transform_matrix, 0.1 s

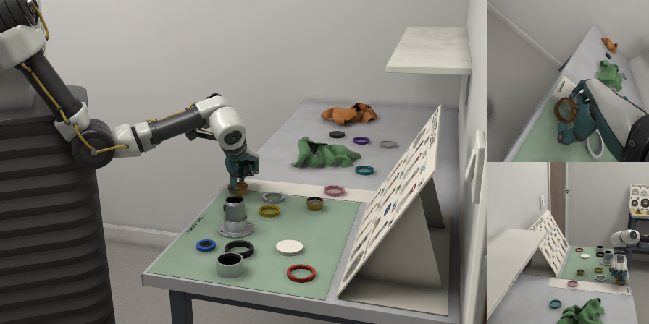R 506 -111 15, 0 0 -100, 53 85 0, 38, tips 15 10 113, 15 82 114, 6 44 69, -10 40 61, -22 40 56. Base. Camera 159 -1483 604, 24 91 -34, 96 -27 -3
matrix: -0.848 0.530 0.000 0.506 0.530 0.848 -0.002 -0.111 -0.002 -0.002 -1.000 0.015; gripper: 0.038; thumb: 0.015 0.010 0.113; index: 0.015 0.082 0.114; middle: 0.006 0.044 0.069; ring: -0.010 0.040 0.061; little: -0.022 0.040 0.056
base: 0.000 0.000 0.000

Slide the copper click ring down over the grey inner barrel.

matrix: -0.848 0.530 0.000 0.506 0.530 0.848 -0.002 -0.111 -0.002 -0.002 -1.000 0.017; thumb: 0.015 0.010 0.114; middle: 0.006 0.044 0.073; ring: -0.010 0.040 0.065; little: -0.021 0.039 0.058
